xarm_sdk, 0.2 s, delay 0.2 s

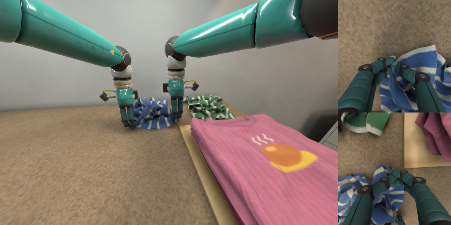R 587 -98 843, 0 -1 -100, -100 0 0, 0, tips 0 -7 144, 12 2 147, -12 7 144. L 600 82 817, 1 0 -100, 100 0 1, 0, tips 0 7 145, 12 -8 146, -12 -6 146. Base. Head -9 29. Camera 198 -14 1073, 87 -13 -48, -15 -99 0
right.set_servo_cartesian([587.3, -97.8, 842.8, -180.0, -0.5, -89.8])
right.set_gripper_position(0)
right.move_thumb(0.0, -6.7, 143.9)
right.move_index(11.5, 2.1, 147.2)
right.move_middle(-11.5, 6.7, 143.6)
left.set_servo_cartesian([599.8, 81.9, 817.3, 179.5, 0.0, 89.8])
left.set_gripper_position(0)
left.move_thumb(0.0, 6.5, 145.2)
left.move_index(11.5, -7.7, 145.9)
left.move_middle(-11.5, -5.8, 146.5)
base.move(0.0, 0.0, 0.0)
head.move(-8.6, 28.6)

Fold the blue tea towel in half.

right.set_servo_cartesian([587.2, -95.5, 863.8, -179.5, -0.6, -89.8])
right.move_thumb(0.0, 5.0, 137.9)
right.move_index(11.5, -11.4, 140.7)
right.move_middle(-11.5, 4.2, 142.5)
left.set_servo_cartesian([589.2, 90.0, 846.1, 179.7, 0.0, 89.6])
left.move_thumb(0.0, -8.9, 137.2)
left.move_index(11.5, 3.5, 141.8)
left.move_middle(-11.5, 6.2, 141.1)
base.move(-0.1, 0.0, 0.0)
